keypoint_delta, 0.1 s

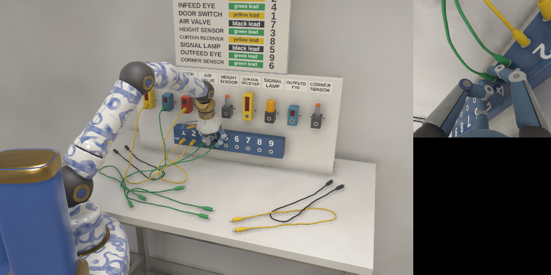R 2 688 1445, 10 95 29, 30 -30 91, 29, tips 0 28 103, 17 10 147, -17 10 146. Base. Camera 781, -1 41 91, 100 2 0

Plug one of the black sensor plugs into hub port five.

R497481493499502497502499505t500500500i500500500m500500500
